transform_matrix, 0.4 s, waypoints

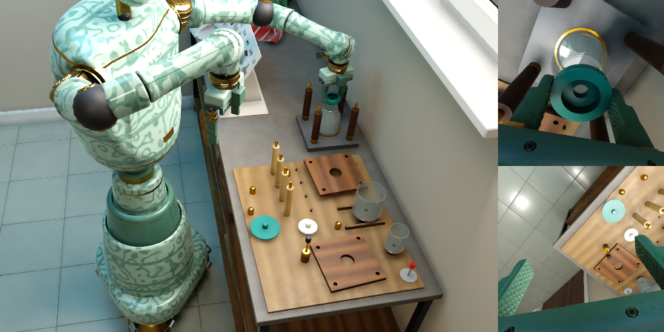R 430 -181 489, 0 0 -100, 0 100 0, 110. L 538 457 169, 1 0 -100, 65 76 0, 57. Base. Camera 860 -1058 1314, -27 66 -70, 91 41 3
right matrix: -1.000 -0.001 0.005 0.430 -0.001 1.000 -0.004 -0.181 -0.005 -0.004 -1.000 0.489; gripper: 0.110
left matrix: -0.756 0.654 0.006 0.538 0.654 0.756 -0.001 0.457 -0.005 0.003 -1.000 0.169; gripper: 0.057
base: 0.000 0.000 0.000

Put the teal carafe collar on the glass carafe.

right matrix: -1.000 -0.001 0.005 0.430 -0.001 1.000 -0.003 -0.181 -0.005 -0.003 -1.000 0.489
left matrix: -0.756 0.654 0.007 0.538 0.654 0.756 -0.001 0.457 -0.005 0.004 -1.000 0.159; gripper: 0.048
